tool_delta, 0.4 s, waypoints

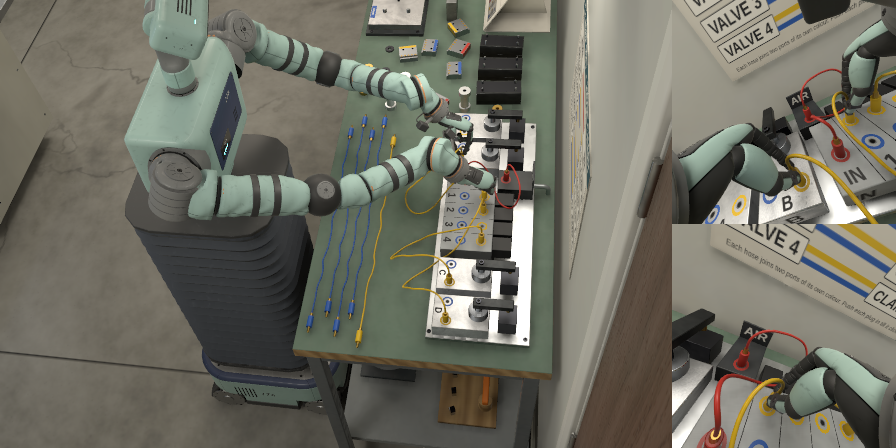R 161 1530 1184, 15 95 28, 89 -1 -45, 0, tips 14 30 105, 14 46 105, 5 38 55. L 117 1530 1309, 3 95 -31, -100 0 -8, 0, tips 13 -30 104, 14 -46 105, 5 -37 56. Base. Camera 1615, -11 80 59, 99 13 0

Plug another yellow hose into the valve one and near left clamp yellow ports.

R499500501500500500501t500507498i501493498m500500500 L499500502499500500500t500493498i502507498m500500499 B500500500
